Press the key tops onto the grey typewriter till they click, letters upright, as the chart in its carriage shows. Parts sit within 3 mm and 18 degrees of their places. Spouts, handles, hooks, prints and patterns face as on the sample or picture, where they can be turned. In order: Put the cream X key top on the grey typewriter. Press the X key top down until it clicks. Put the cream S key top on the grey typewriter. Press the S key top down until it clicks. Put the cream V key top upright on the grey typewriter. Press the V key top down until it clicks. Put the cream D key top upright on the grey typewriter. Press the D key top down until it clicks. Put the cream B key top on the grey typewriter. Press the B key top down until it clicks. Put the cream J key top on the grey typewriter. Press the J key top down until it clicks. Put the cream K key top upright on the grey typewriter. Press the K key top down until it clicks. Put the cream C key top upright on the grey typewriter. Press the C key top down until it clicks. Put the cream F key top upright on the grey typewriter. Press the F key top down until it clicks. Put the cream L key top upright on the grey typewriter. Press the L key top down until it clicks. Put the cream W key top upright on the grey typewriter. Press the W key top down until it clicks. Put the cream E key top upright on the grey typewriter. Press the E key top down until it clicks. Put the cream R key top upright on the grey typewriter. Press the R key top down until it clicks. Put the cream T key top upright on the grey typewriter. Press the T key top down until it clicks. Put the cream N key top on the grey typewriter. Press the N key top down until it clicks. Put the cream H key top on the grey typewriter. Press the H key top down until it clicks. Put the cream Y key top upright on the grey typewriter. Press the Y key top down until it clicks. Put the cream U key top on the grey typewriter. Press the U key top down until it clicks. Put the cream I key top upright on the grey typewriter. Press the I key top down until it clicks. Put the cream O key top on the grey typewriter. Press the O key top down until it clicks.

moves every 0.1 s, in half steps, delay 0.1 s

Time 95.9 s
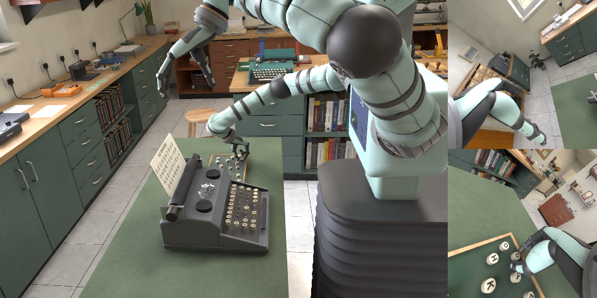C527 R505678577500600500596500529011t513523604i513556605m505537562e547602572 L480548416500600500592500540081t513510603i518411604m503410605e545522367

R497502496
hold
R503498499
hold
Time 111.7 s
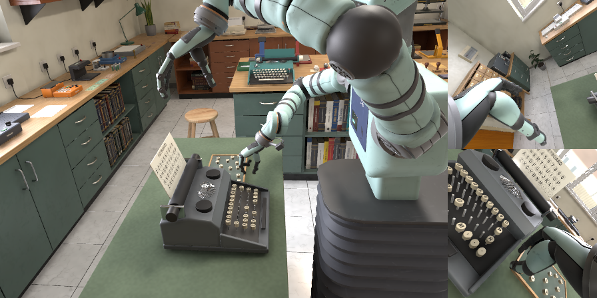C527 R510661525497600497400498506011t513523605i513556605m506537562e574605589 L480548416500600500592500540081t513510603i518411604m503410605e545522367

R456526601504540497500
R451528597503540499500
R452528592503540499500
R458526580503534499500
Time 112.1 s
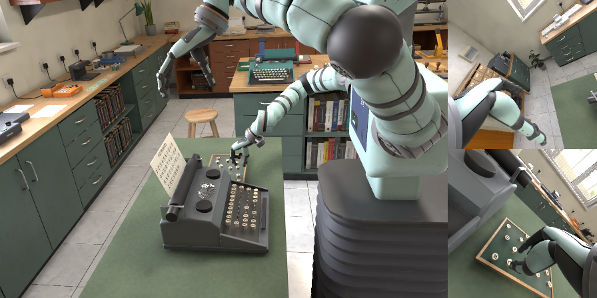C527 R500667548499600499407500536011t513523605i513556605m506537562e576605589 L480548416500600500592500540081t513510603i518411604m503410605e545522367

R466524564503526499500e486506493
R479520541503518499500
R491518522502510501500
R496510507
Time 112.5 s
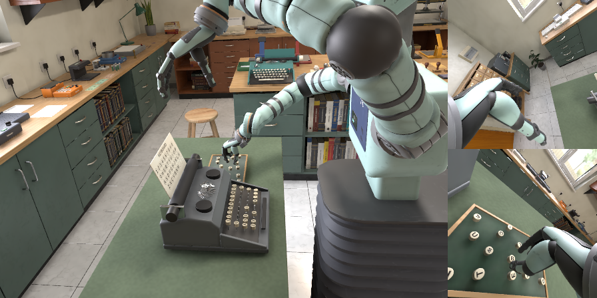C527 R494673560500600500415500552011t513523605i513556605m506537562e574607588 L480548416500600500592500540081t513510603i518411604m503410605e545522367

R500502500500500500500
hold
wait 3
R502496496
hold
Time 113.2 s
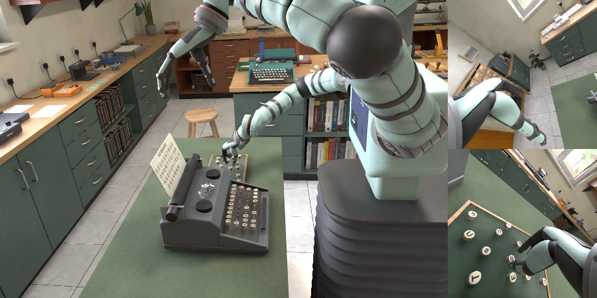C527 R494674561500600500415500553011t513523605i513556605m506537562e573607588 L480548416500600500592500540081t513510603i518411604m503410605e545522367

hold
hold
R501510498
R501520498
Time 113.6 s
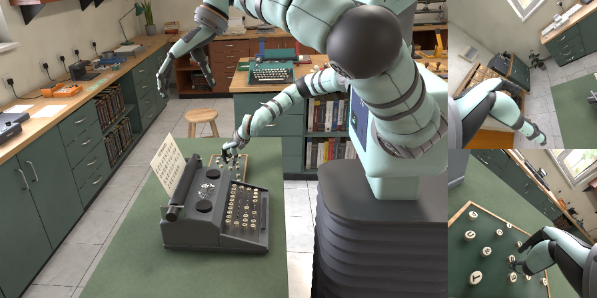C527 R493675560500600500415500552011t513523605i513556605m506537562e573608587 L480548416500600500592500540081t513510603i518411604m503410605e545522367

R501520498
R501516498
hold
R503500499
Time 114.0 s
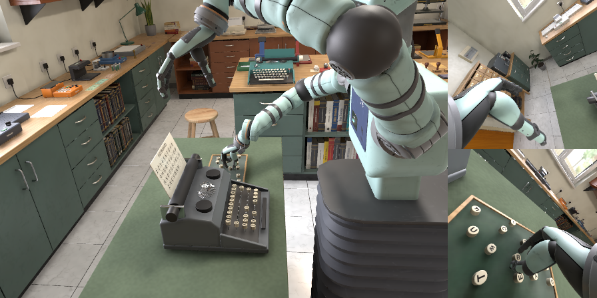C527 R493679560500600500415500553011t513523605i513556605m506537562e573610586 L480548416500600500592500540081t513510603i518411604m503410605e545522367

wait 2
Rt500503500i500497500
Rt500506500i500495500
hold
Rt500506500i501495500
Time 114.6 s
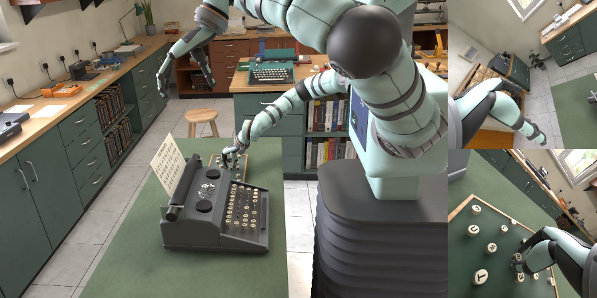C527 R493679560500600500415500552006t513526605i513553605m506537562e573610586 L480548416500600500592500540081t513510603i518411604m503410605e545522367

Rt500501500i500499500
Rt500505498i501495498m500500499
Ri501494498m500500497
Rt500507498i501493498
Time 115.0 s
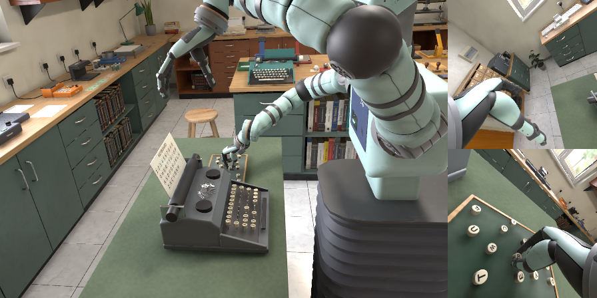C527 R493679560500600500415500552004t513528605i513551605m506537562e573610586 L480548416500600500592500540081t513510603i518411604m503410605e545522367

Rm500500497
Rm500500497
Rt501507498
R503494499
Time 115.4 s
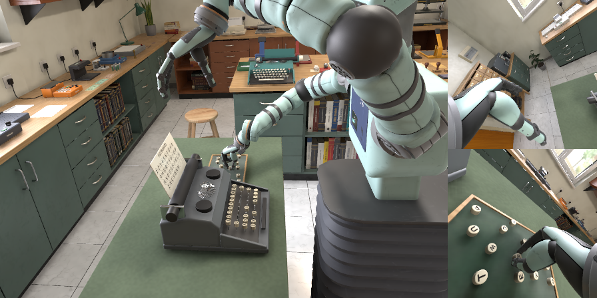C527 R493679560500600500415500552003t512528605i513551605m506537558e573610586 L480548416500600500592500540081t513510603i518411604m503410605e545522367

R504478497
R506460492
R521450464501502503500
R540450433503506504500
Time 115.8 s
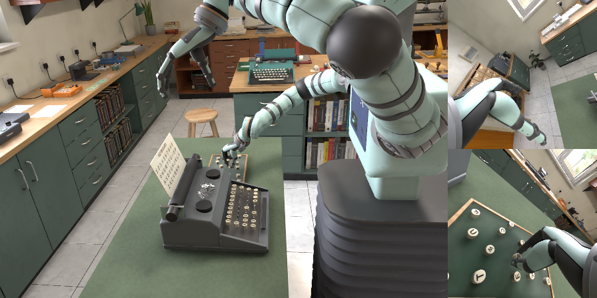C527 R494675560500600500415500552003t513528604i513551605m506537557e574608587 L480548416500600500592500540081t513510603i518411604m503410605e545522367

R553458413504506502500e489516487
R558464399504506502500e481532476
R558468395504508505500e477548463
R556470394504508505500
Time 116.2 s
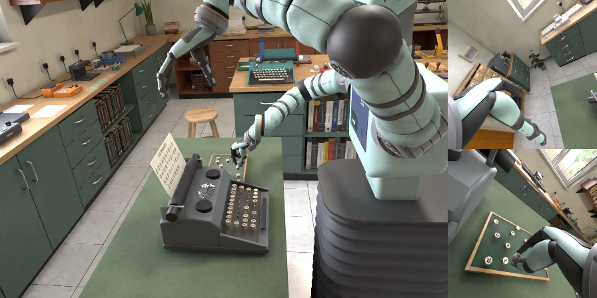C527 R506665539497600503418496557003t513528604i513551605m506537557e571615583 L480548416500600500592500540081t513510603i518411604m503410605e545522367

R544476390503506504500
R530484383503506504500
R515492377504506505500e500624353
R504500376504506505500e531624322
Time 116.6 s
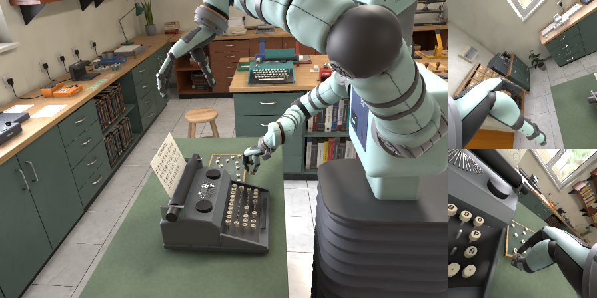C527 R513661518494600505421492560003t513528604i513551605m506537557e567629569 L480548416500600500592500540081t513510603i518411604m503410605e545522367

R502502379504508505500e535590322
R502502384504508505500e525550341
R502504397503506506500e513522376
R501506417502504505500e506506411
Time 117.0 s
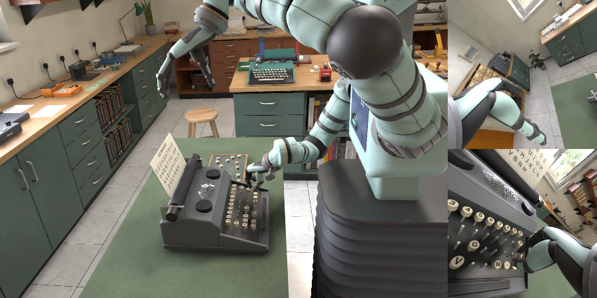C527 R513662489491599508425488565003t513528604i513551605m506537557e574650524 L480548415500600500592500540081t513510603i518411604m503410605e545522367

R500514448e504500450
R501520476e505500482
R502514492499500502500e505500496
Re504502497
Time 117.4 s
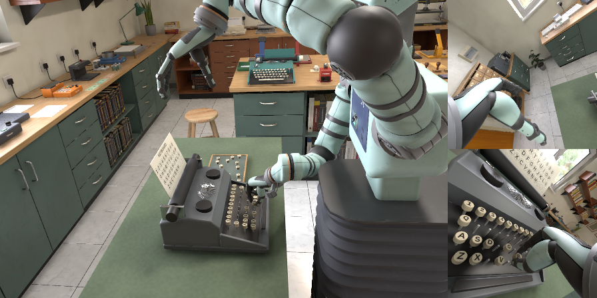C527 R513665478490599509426486566003t513528604i513551605m506537557e575650517 L480548416500600500592500540081t513510603i518411604m503410605e545522367

hold
hold
hold
hold
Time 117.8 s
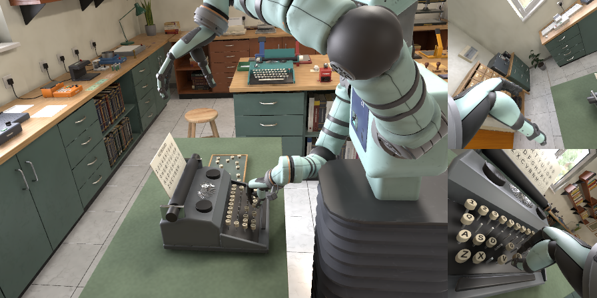C527 R513666478490599509426486566003t513528604i513551605m506537557e575650517 L480548416500600500592500540081t513510603i518411604m503410605e545522367

hold
hold
R503498504
R503498506
Rt502506499m500500499
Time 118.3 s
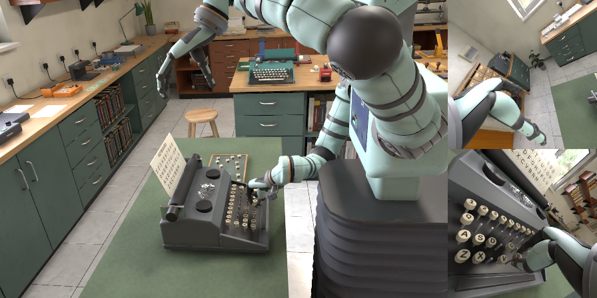C527 R513666479489599509426486566003t513528604i513551605m506537557e575650517 L480548416500600500592500540081t513510603i518411604m503410605e545522367

hold
hold
R502506501
R502514501
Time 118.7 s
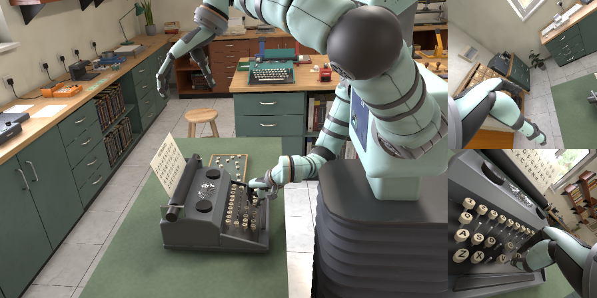C527 R513667479490599509426486566003t514528605i513551605m506537556e575650518 L480548416500600500592500540081t513510603i518411604m503410605e545522367

R502514501
R502512501
hold
hold
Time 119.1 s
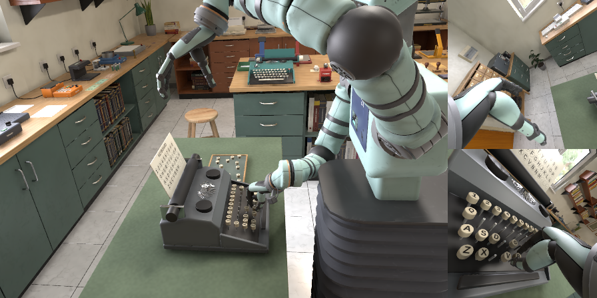C527 R513669479489599509426486566003t514528605i513551605m506537556e575650519 L480548416500600500592500540081t513510603i518411604m503410605e545522367

hold
Rt500503499i501497499
Rt500501500i500501500
Rt500499500
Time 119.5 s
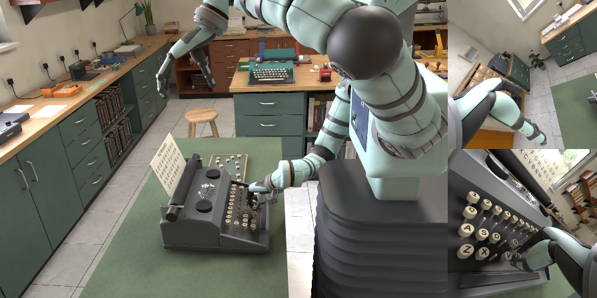C527 R513669479490599509426486566004t514527605i513551605m506537556e575650519 L480548416500600500592500540081t513510603i518411604m503410605e545522367

Rt500498500i499502500
Rt500498500i500502500
Rt500497500i500503500
R502498501t500496500i500503500m500500501
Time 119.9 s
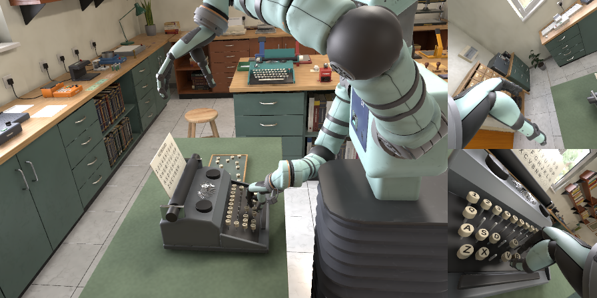C527 R513669479490599509426486566008t514525605i513554605m506537556e575650519 L480548416500600500592500540081t513510603i518411604m503410605e545522367

Rm500500502
Rt499498499
Rt499500499m500500502
R504490502
R506476501499500497500m499500502
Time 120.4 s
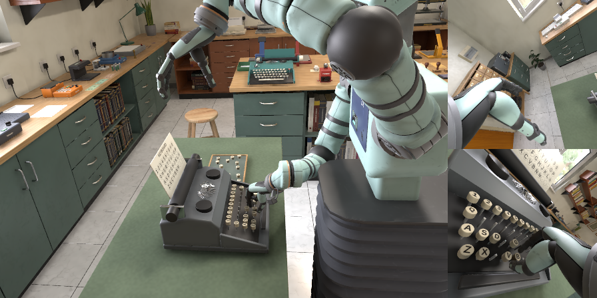C527 R513669479490599509426486566011t513522604i513556605m506537558e575650519 L480548416500600500592500540081t513510603i518411604m503410605e545522367

R513474498496500495500
R522484493493500492500m500500502e515504485
R522494496495500493500m500500502e510502494
R513496498e502500501
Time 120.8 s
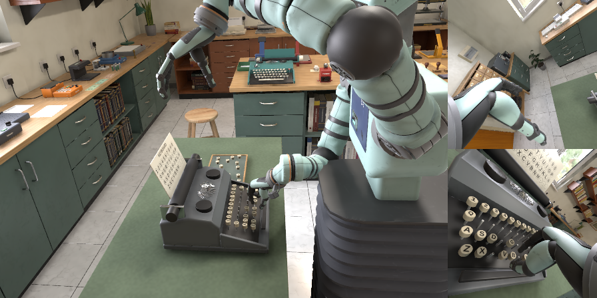C527 R516666477494600506425492566011t513523604i513556605m505537560e578651516 L480548416500600500592500540081t513510603i518411604m503410605e545522367

R504498500498500499500m500500502
hold
hold
hold
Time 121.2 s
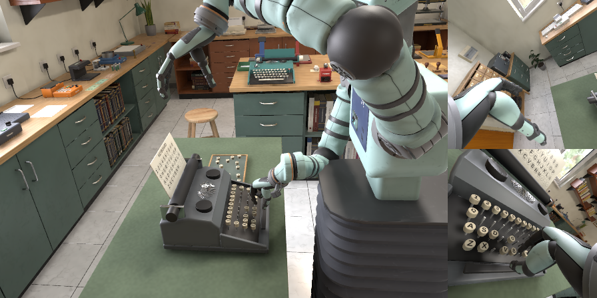C527 R517666477495600505425493566011t513523604i513556605m505536562e578651516 L480548416500600500592500540081t513510603i518411604m503410605e545522367

hold
R499504497
R497512494
R496516495
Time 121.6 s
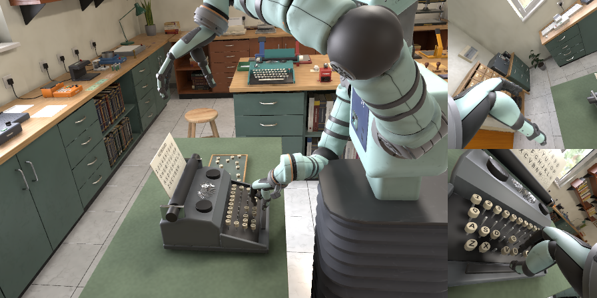C527 R517667477495600505425493566011t513523604i513556605m505536562e578651516 L480548416500600500592500540081t513510603i518411604m503410605e545522367

R500516500
R504518502
R504520502e504502505
R503522504
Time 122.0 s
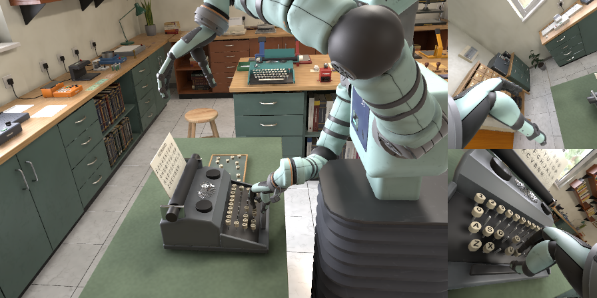C527 R516669476493600505426491566011t513523604i513557605m505536563e577650517 L480548416500600500592500540081t513510603i518411604m503410605e545522367

hold
hold
R503502504
R503482508i500499501
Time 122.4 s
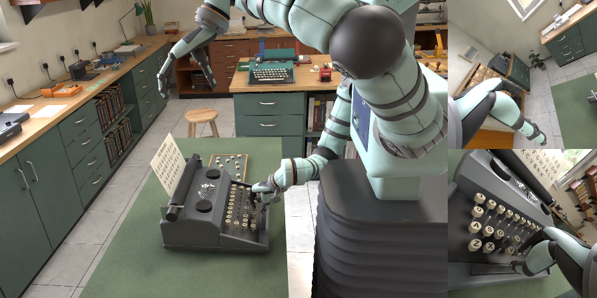C527 R516668476493600505425492566011t513523604i513557605m505536563e577651516 L480548416500600500592500540081t513510603i518411604m503410605e545522367

R499464536
R499456570
R501470598498502499500
R499486613499502497500
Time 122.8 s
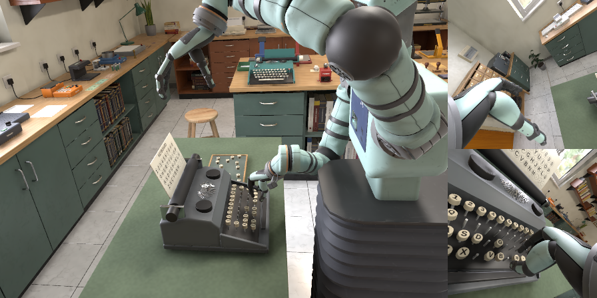C527 R515662486495600504425494566011t513523604i513556606m505536563e580652518 L480548415500600500592500540081t513510603i518411604m503410605e545522367

R498494619
R496494620
R490496617498502499500e509480604
R485498614e503468610
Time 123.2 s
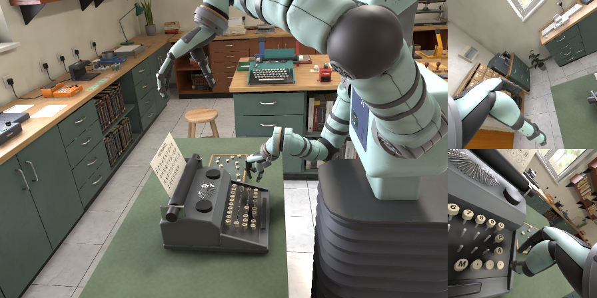C527 R514661515497600503426496567011t513523604i513555606m505536563e584650543 L480548416500600500592500540081t513510603i518411604m503410605e545522367

R469504610e494458605
R454510605499500497500e485450596
R445514600e481446583
R438516596498502499500e480446568
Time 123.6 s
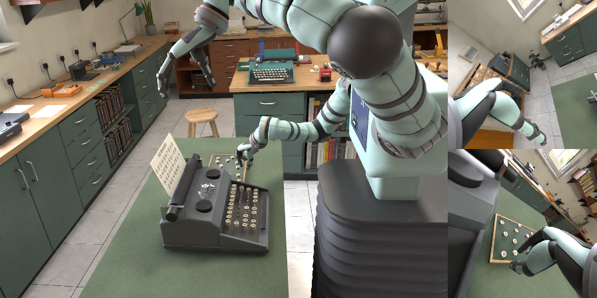C527 R506663536498600502426497567011t513523604i513555606m505536563e583643560 L480548416500600500592500540081t513510603i518411604m503410605e545522367

R436518595e478450554
R439518594e478454542
R440518593500500500500
R441516591498500499500
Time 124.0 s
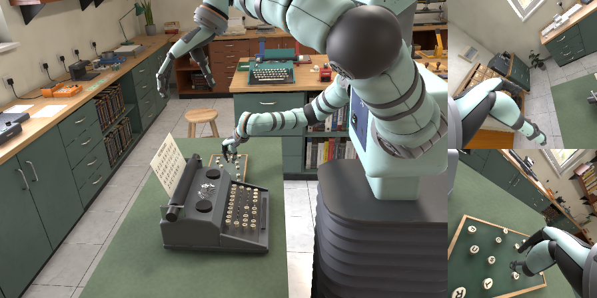C527 R490668560499600501427499568011t513523604i513555606m505536563e577629574 L480548416500600500592500540081t513510603i518411604m503410605e545522367

R447516579
R458516564
R474518541502502501500
R488518519
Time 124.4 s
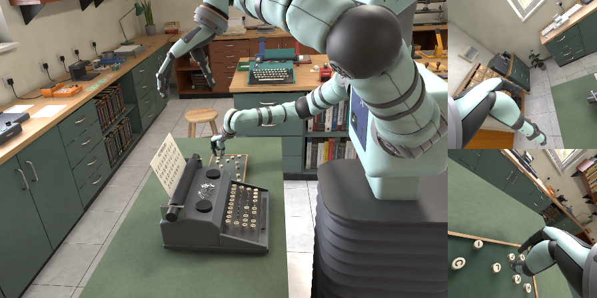C527 R481672575500600500427500569011t513523604i513555606m505536563e571625575 L480548416500600500592500540081t513510603i518411604m503410605e545522367

R497510505
hold
R504500497
hold
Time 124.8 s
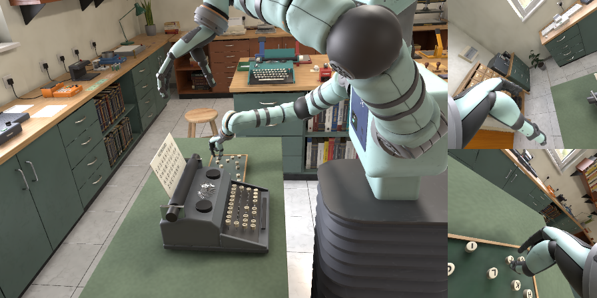C527 R480674575500600500427500569011t513523604i513555606m505536563e571625575 L480548416500600500592500540081t513510603i518411604m503410605e545522367

R501498498
hold
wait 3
R502496496
hold
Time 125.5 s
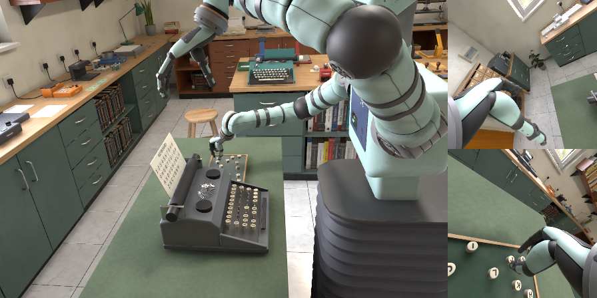C527 R480674575500600500427500569011t513523604i513555606m505536563e571625575 L480548416500600500592500540081t513510603i518411604m503410605e545522367

hold
hold
R501510498
R502522496
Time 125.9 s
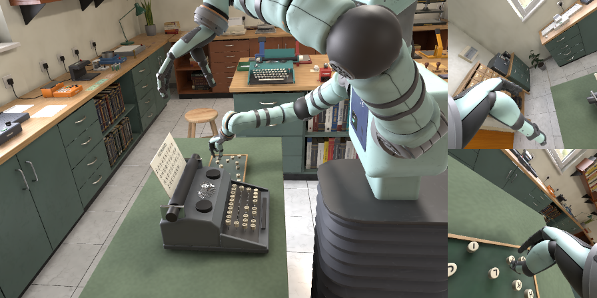C527 R480675575500600500427500569011t513523604i513555606m505536563e570626574 L480548416500600500592500540081t513510603i518411604m503410605e545522367

R503520499
R503514499
R503506499
hold
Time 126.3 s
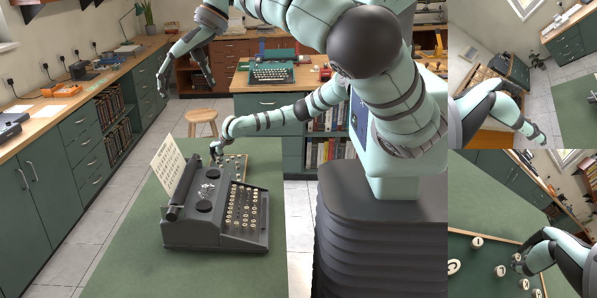C527 R480679575500600500427500569011t513523604i513555606m505536563e570627573 L480548416500600500592500540081t513510603i518411604m503410605e545522367

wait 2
Rt499504500i500494500
hold
Rt500504500i501493499
Rt500504500i501493499
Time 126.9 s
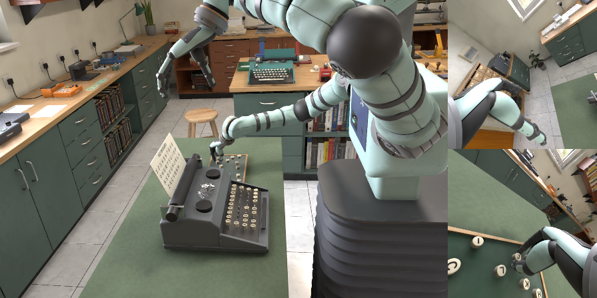C527 R480679575500600500427500569006t512525604i513551606m505536563e571627573 L480548416500600500592500540081t513510603i518411604m503410605e545522367

Rt501502500i501496499
R501498498t501505498i501494498m500500498
Rm500500497
Rt501507498i501494498
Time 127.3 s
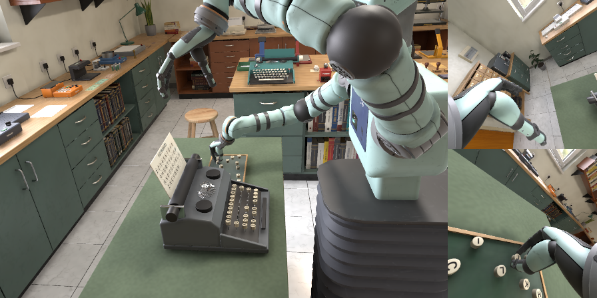C527 R480679575500600500427500569005t513525605i514549606m505537562e570627573 L480548416500600500592500540081t513510603i518411604m503410605e545522367

Rm500500497
hold
hold
R503478499m500500498
R505460494500498500500
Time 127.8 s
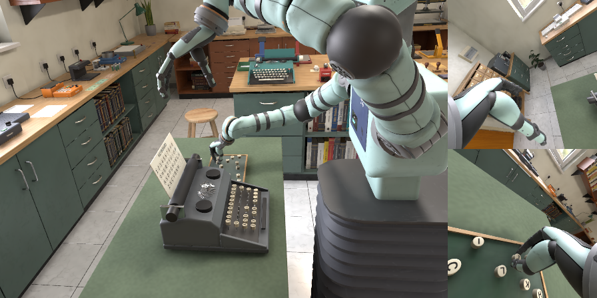C527 R480677575500600500427500569004t513526604i514548605m505537558e571627573 L480548416500600500592500540081t513510603i518411604m503410605e545522367

R521454468500496500500e511492513
R537454438498492499500
R551460416498488499500
R557468404500488500500
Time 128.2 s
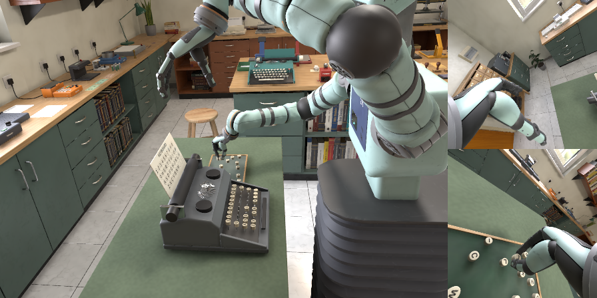C527 R487668563500600500423500564004t513526604i514549605m505537557e575627575 L480548416500600500592500540081t513510603i518411604m503410605e545522367

R558472402500488500500
R559474400499486497500
R559474400499486497500
R558474399498488499500e503532465
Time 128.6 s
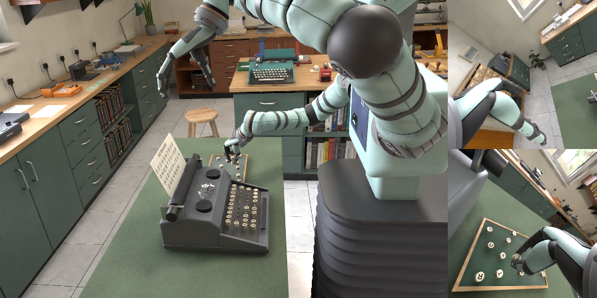C527 R498663544500600500418500557004t513526604i514549605m505537557e579632572 L480548416500600500592500540081t513510603i518411604m503410605e545522367

R552476396498488499500e495534454
R545480393501486498500e487538439
R527488388501486498500e476538426
R511496384498486499500e468532420
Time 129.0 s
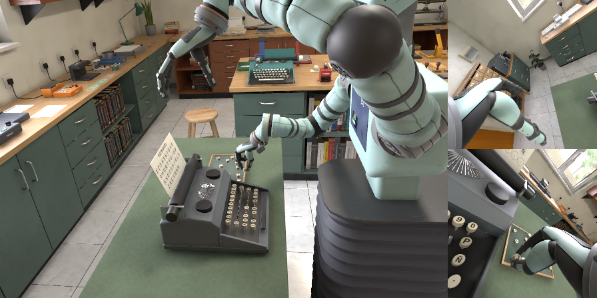C527 R508659518500600501412499548004t513526604i514549605m505537557e577642558 L480548416500600500592500540081t513510603i518411604m503410605e545522367

R502498384498486499500e464524418
R499500391500488500500e465516421
R498502404500490500500e469508434
R500506423498490499500
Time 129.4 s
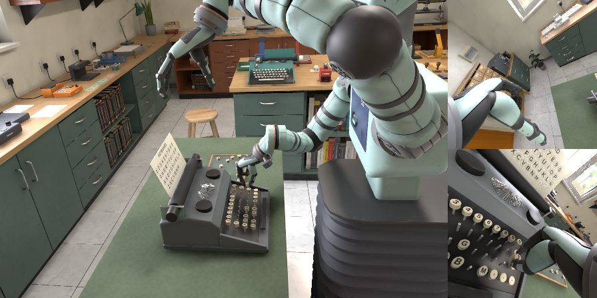C527 R508660494500600501408500540004t513526604i514549605m505537557e569646541 L480548416500600500592500540081t513510603i518411604m503410605e545522367

R502512454
R503518481499498502500
R503512495
hold
